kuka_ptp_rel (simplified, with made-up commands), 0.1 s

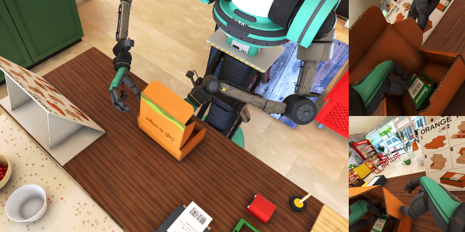R joints 59 69 -83 106 132 -6 9, 504 -147 1012, 8 87 -49, 100 -8 1, 44, tips 13 19 124, 24 78 125, 6 78 125, -10 40 66, -21 39 59. L joints 28 25 -54 113 1 -67 36, 465 -8 950, 29 1 -96, -87 43 -26, 0, tips 12 -49 121, 21 -44 123, 7 -52 126, -10 -43 56, -22 -42 51. Torso joints 360. Base. Camera 913 310 1750, -50 -34 -80, -63 78 6

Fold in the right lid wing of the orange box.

R: PTP_REL {A1 5.21, A2 -1.03, A3 -5.58, A4 0.39, A5 -0.67, A6 1.77, A7 2.47}
R: GRIP(41.6)
R: SET_thumb({thumb_x 0.1, thumb_y 3.9, thumb_z -0.2})
R: SET_index({index_x 0.0, index_y -1.5, index_z 0.0})
R: SET_middle({middle_x 0.0, middle_y -1.0, middle_z 0.0})
L: SET_thumb({thumb_x -0.3, thumb_y 0.9, thumb_z 1.6})
L: SET_little({little_x -0.3, little_y -0.4, little_z -0.9})
